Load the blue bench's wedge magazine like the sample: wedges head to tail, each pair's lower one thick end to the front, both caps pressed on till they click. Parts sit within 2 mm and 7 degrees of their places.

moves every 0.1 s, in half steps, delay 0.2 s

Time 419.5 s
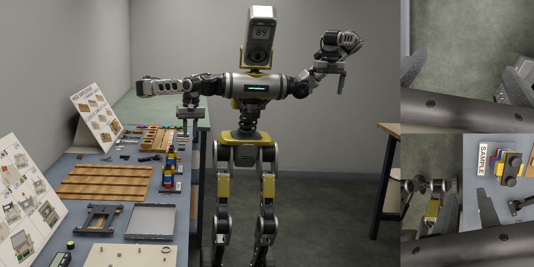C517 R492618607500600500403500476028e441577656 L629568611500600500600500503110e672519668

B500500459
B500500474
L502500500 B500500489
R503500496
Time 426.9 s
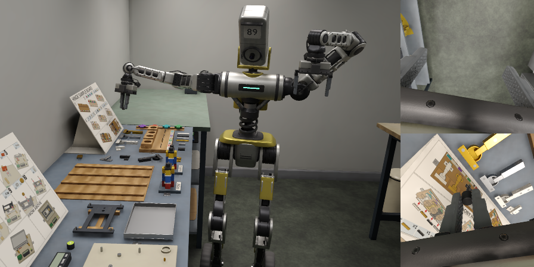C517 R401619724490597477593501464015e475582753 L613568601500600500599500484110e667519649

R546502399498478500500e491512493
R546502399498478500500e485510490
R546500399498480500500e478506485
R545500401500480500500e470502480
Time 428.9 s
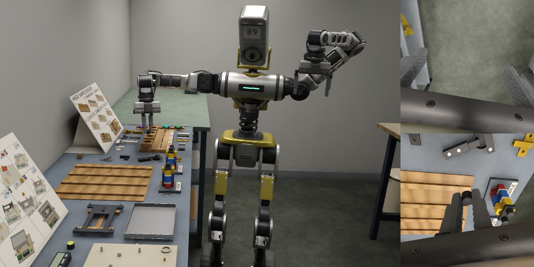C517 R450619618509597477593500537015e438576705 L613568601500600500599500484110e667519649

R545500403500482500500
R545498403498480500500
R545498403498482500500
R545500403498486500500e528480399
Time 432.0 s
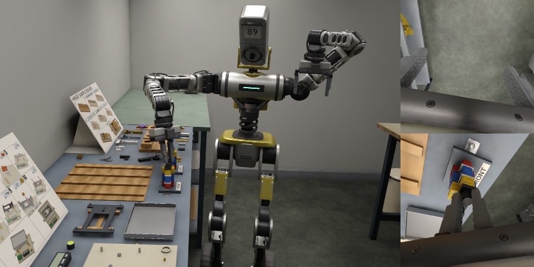C517 R477629560515596477580501560015e452570642 L613567602500600500599500484110e667519649

R500496500
R502494500
R502492500500500500500
R502490500
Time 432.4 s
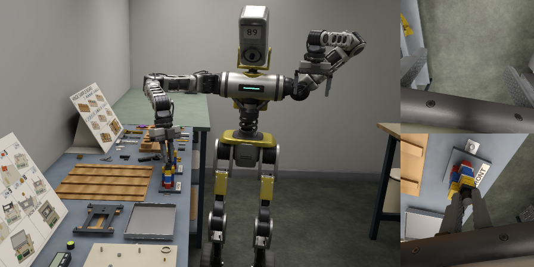C517 R477629560515597479580500560015e452570642 L613568601500600500599500484110e667519649

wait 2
R500492500
R500496500500500500510
R500496500500500500508
hold
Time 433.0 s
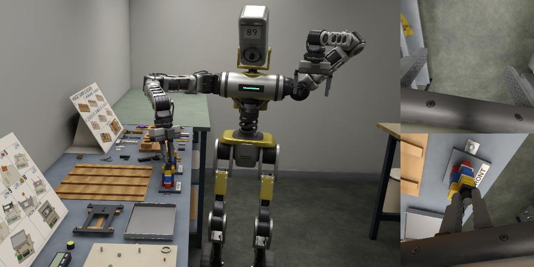C517 R477629560515597480580500560015e452570642 L613567601500600500599500484110e667519649

hold
R500502502
R500486502500500500500
R504468501
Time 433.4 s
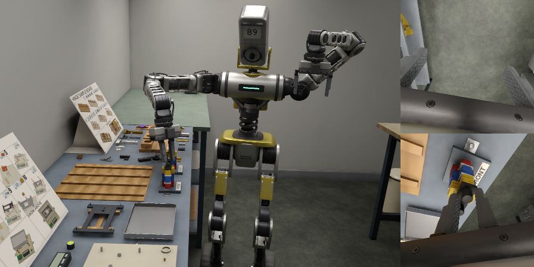C517 R477628560515597479580500560023e452570642 L613568601500600500599500484110e667519649

R514456502506500503500
R528456504511500508537
R536462505518500515500
R539472507524500519500
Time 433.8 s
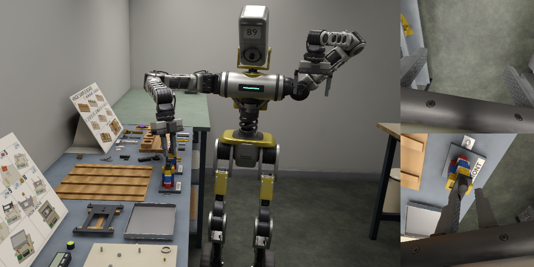C517 R479621561514597482580500560028e453567641 L613568601500600500599500484110e667519649

R544474506522500517500
R546476506517500512500
R540480505511500508500
R530484502
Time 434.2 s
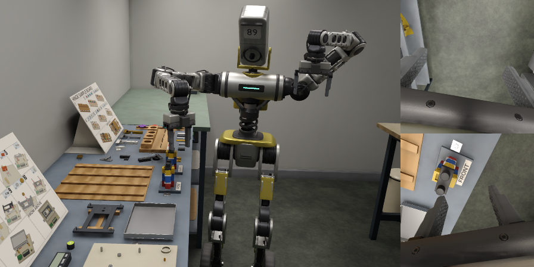C517 R488614562502600497580500560060e462562633 L613568601500600500599500484110e667519649

R518492500
hold
R500500500
hold
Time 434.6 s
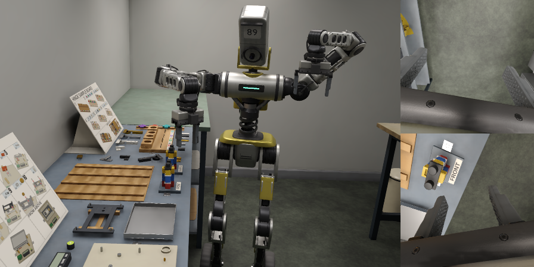C517 R493611562500600500580500560060e467559629 L613568601500600500599500484110e667519649

hold
hold
hold
hold
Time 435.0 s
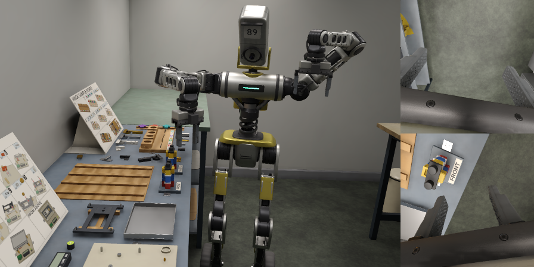C517 R493611562500600500580500560060e467559629 L613568601500600500599500484110e667519649

hold
hold
hold
hold
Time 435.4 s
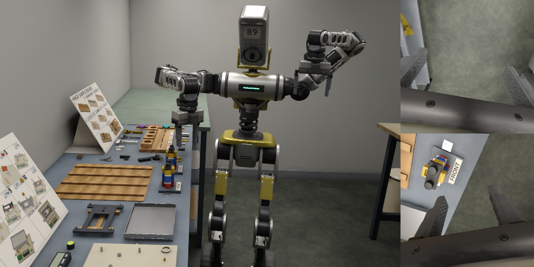C517 R493611562500600500580500560060e467559629 L613568601500600500599500484110e667519649

done
